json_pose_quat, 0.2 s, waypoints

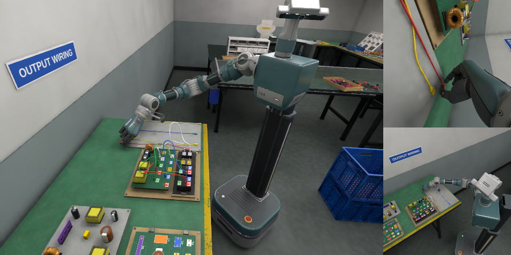R 674 -346 823, 52 -38 -77, 60 80 1, 8, tips 15 30 125, 15 63 125, 6 44 74, -10 40 66, -21 39 59. Base. Camera 942 457 1425, -55 -64 -54, -78 62 5
{"arm": {"position": [0.674, -0.346, 0.823], "rotation": [0.325, 0.300, 0.891, -0.105], "gripper": 0.008, "thumb": [0.015, 0.030, 0.125], "index": [0.015, 0.063, 0.125], "middle": [0.006, 0.044, 0.074], "ring": [-0.010, 0.040, 0.066], "little": [-0.021, 0.039, 0.059]}, "base": [0.000, 0.000, 0.000]}

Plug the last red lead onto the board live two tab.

{"arm": {"position": [0.677, -0.347, 0.821], "rotation": [0.327, 0.315, 0.885, -0.100], "gripper": 0.009, "index": [0.015, 0.064, 0.125], "ring": [-0.010, 0.040, 0.065]}}
